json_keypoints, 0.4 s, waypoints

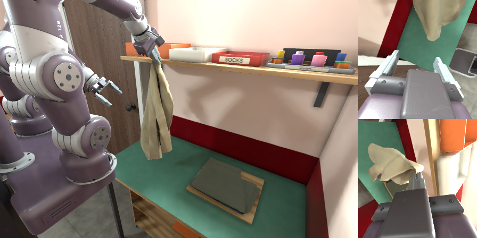R 458 -102 636, 69 13 -71, 72 -5 69, 3. L 434 206 409, 44 -51 -74, -90 -20 -39, 94. Base. Camera -112 -598 717, 75 50 -43, 56 -83 1
{"right": {"points": [375.1, -117.9, 721.3, 449.3, -101.4, 627.7, 465.8, -102.6, 643.4]}, "left": {"points": [381.4, 267.1, 498.5, 382.7, 194.5, 387.3, 485.1, 217.8, 431.6]}, "base": [0.0, 0.0, 0.000]}

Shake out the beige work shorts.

{"right": {"points": [374.6, -117.9, 721.7, 450.1, -101.3, 629.4, 464.6, -102.4, 643.2]}, "left": {"points": [381.2, 267.3, 498.4, 382.5, 194.6, 387.1, 484.9, 218.0, 431.5]}, "base": [0.1, 0.0, 0.000]}
